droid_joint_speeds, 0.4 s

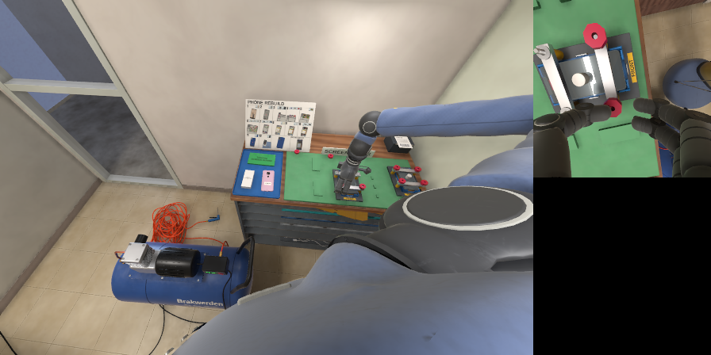R joints 46 89 -76 115 -62 -14 -18, 447 -628 85, 0 0 -100, -65 76 0, 30, tips 0 -27 159, 15 25 160, -15 25 160. Torso joints 930. Base. Head -28 52. Camera 120 -46 878, 54 -28 -79, -47 -88 0

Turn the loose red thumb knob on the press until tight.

[-0.04, 0.05, -0.02, 0.03, 0.07, 0.00, -0.03, 0.80, 0.000, 0.000, 0.000, 0.000, 0.000, 0.000, 0.000, 0.000, 0.000, 0.000, 0.000, 0.000, 0.000, 0.00, 0.00]
